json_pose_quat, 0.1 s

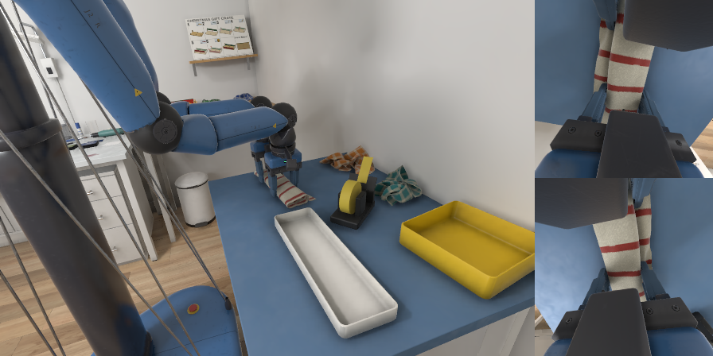R 463 10 20, -2 14 -99, 99 12 0, 56. L 451 116 19, 2 -14 -99, -99 -11 0, 56. Base. Camera 275 -688 397, 18 89 -42, 97 -24 -10
{"right": {"position": [0.463, 0.010, 0.020], "rotation": [0.051, -0.661, -0.747, -0.046], "gripper": 0.056}, "left": {"position": [0.451, 0.116, 0.019], "rotation": [0.047, 0.745, -0.664, 0.052], "gripper": 0.056}, "base": [0.000, 0.000, 0.000]}

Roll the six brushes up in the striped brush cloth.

{"right": {"position": [0.464, 0.010, 0.021], "gripper": 0.046}, "left": {"position": [0.451, 0.116, 0.020], "rotation": [0.046, 0.745, -0.664, 0.053], "gripper": 0.046}}
